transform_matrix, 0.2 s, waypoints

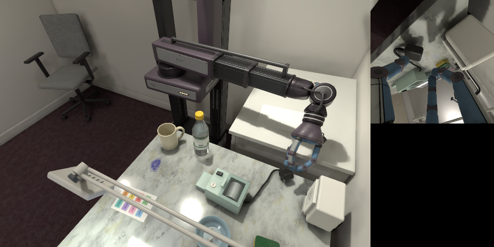R 342 678 94, 74 -1 -68, 62 40 67, 37, tips 0 -60 147, 6 3 145, -12 7 147. Camera 813 602 681, -58 -43 -69, -51 85 -10
matrix: -0.266 0.622 0.737 0.342 0.916 0.401 -0.008 0.678 -0.300 0.673 -0.676 0.094; gripper: 0.037; thumb: 0.000 -0.060 0.147; index: 0.006 0.003 0.145; middle: -0.012 0.007 0.147

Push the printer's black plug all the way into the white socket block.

matrix: -0.279 0.650 0.707 0.342 0.915 0.404 -0.012 0.678 -0.293 0.643 -0.707 0.086; thumb: 0.000 -0.060 0.146; index: 0.006 0.003 0.146
